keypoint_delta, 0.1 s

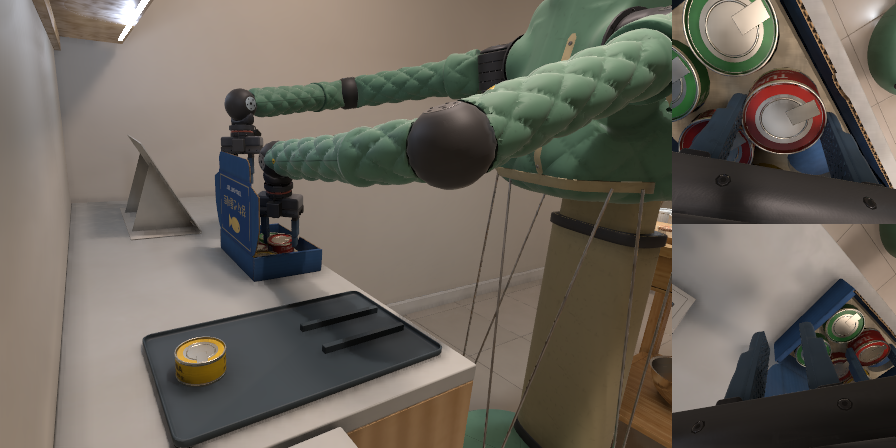R -255 182 1160, 6 99 -10, 100 -7 -6, 28. L -125 306 994, 3 99 14, 97 0 -23, 65. Base. Camera 1204, 1 25 97, 100 -5 0

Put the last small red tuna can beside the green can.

R500500500 L502504508486501486505501482 B500500500
